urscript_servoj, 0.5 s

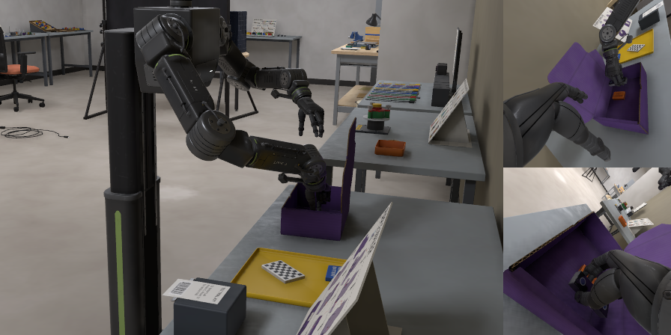R joints 38 32 -67 81 78 -47 -62, 475 -73 873, 12 0 -99, 1 100 0, 23, tips 13 22 104, 20 58 105, 5 57 105, -9 36 47, -18 35 43. L joints 7 59 -25 129 57 -50 -2, 414 172 1048, 12 -14 -98, -66 73 -18, 81, tips 13 11 103, 20 -89 104, 5 -89 105, -8 -34 55, -18 -33 50. Torso joints 889. Base. Camera 672 -1698 1458, -22 94 -27, 97 24 2
servoj([0.6708, 0.5591, -1.1689, 1.4064, 1.3636, -0.8237, -1.0762]) # right
rq_move(182) # right
set_thumb([0.013, 0.022, 0.104]) # right
set_index([0.020, 0.058, 0.105]) # right
set_middle([0.005, 0.057, 0.105]) # right
set_ring([-0.009, 0.036, 0.047]) # right
set_little([-0.018, 0.035, 0.043]) # right
servoj([0.1157, 1.0276, -0.4392, 2.2601, 0.9987, -0.8707, -0.0342]) # left
rq_move(0) # left
set_thumb([0.013, 0.011, 0.103]) # left
set_index([0.020, -0.089, 0.104]) # left
set_middle([0.005, -0.089, 0.105]) # left
set_ring([-0.008, -0.034, 0.055]) # left
set_little([-0.018, -0.033, 0.050]) # left
set_torso([0.889])
set_base([0.000, 0.000, 0.0000])

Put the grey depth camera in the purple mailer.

servoj([0.6337, 0.4870, -1.1630, 1.2453, 1.3977, -0.7652, -1.2095]) # right
rq_move(229) # right
set_thumb([0.014, 0.039, 0.099]) # right
set_index([0.019, 0.050, 0.103]) # right
set_middle([0.005, 0.048, 0.101]) # right
set_ring([-0.009, 0.036, 0.046]) # right
servoj([0.1173, 1.0266, -0.4401, 2.2574, 1.0009, -0.8704, -0.0365]) # left
set_thumb([0.013, 0.010, 0.103]) # left
set_ring([-0.009, -0.034, 0.055]) # left
set_little([-0.018, -0.033, 0.051]) # left
set_base([0.000, 0.000, 0.0001])
